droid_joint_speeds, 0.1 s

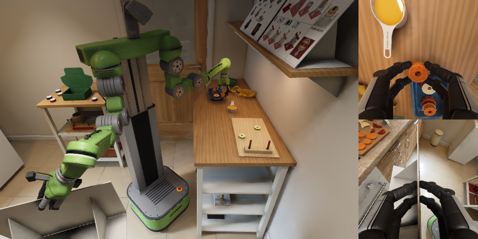R joints 37 13 85 18 76 144 -90, 362 -624 1124, -44 -53 -72, -87 45 20, 0, tips 18 -6 145, 18 8 146, -18 8 146, -18 -5 146. L joints 83 4 78 23 50 -133 6, 139 680 944, 0 -1 -100, -77 -64 0, 24, tips 19 19 146, 18 -21 146, -18 -21 146, -18 21 146. Torso joints 722. Base. Camera 947 -553 1662, -62 56 -55, 70 72 -5

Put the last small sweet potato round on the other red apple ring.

[0.00, 0.00, 0.00, 0.00, 0.00, 0.00, 0.00, 1.00, 0.000, 0.000, 0.000, 0.000, 0.000, 0.000, 0.000, 0.000, 0.000, 0.000, 0.000, 0.000, 0.41, 0.60, -0.55, -0.13, -0.11, 0.16, -0.51, 0.93, 0.000, 0.000, 0.000, 0.000, 0.000, 0.000, 0.000, 0.000, 0.000, 0.000, 0.000, 0.000, 0.000, 0.000, 0.000, 0.00]
